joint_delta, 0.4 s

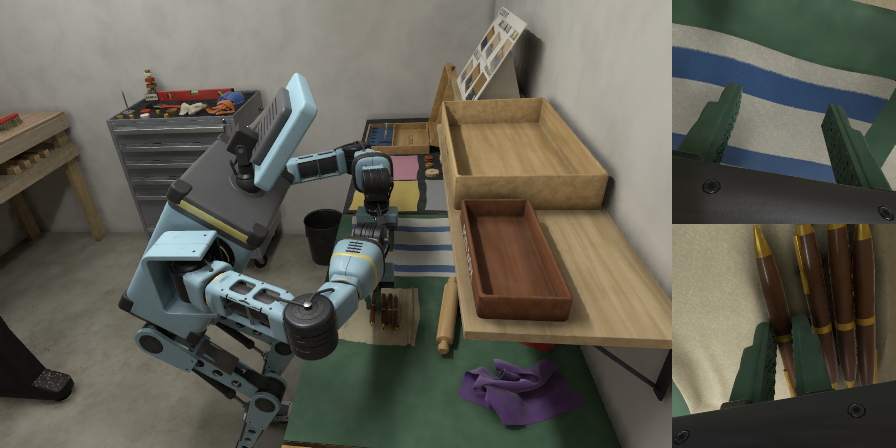R joints 127 32 -89 111 91 -91 -13, 475 -109 25, 0 0 -100, 100 2 0, 13. L joints 128 23 -80 104 95 -101 -11, 482 66 92, 1 1 -100, -100 3 -1, 60. Torso joints 265. Base. Camera 566 -1022 833, -16 84 -52, 99 13 -8

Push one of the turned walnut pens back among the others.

R524493499469522495481497 L503500502500502498500500 T498
